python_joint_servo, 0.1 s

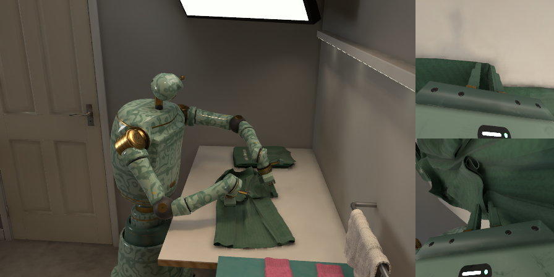R joints 48 18 -31 90 124 -126 -114, 473 -62 850, -29 64 -71, 30 -65 -70, 16. L joints 96 16 -102 72 91 -87 -68, 648 113 837, 35 15 -92, 40 -92 0, 18. Torso joints 255. Base. Camera 1010 -1574 1708, -37 87 -33, 92 38 -1
right.servo_j([0.842, 0.319, -0.536, 1.572, 2.171, -2.202, -1.991])
right.gripper.move(0.016)
left.servo_j([1.677, 0.275, -1.777, 1.255, 1.594, -1.518, -1.190])
left.gripper.move(0.018)
torso.move(0.255)
base.move(0.000, 0.000, 0.000)

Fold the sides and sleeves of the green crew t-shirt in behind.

right.servo_j([0.842, 0.318, -0.534, 1.566, 2.171, -2.203, -1.996])
right.gripper.move(0.013)
left.servo_j([1.674, 0.283, -1.776, 1.258, 1.600, -1.518, -1.198])
left.gripper.move(0.012)
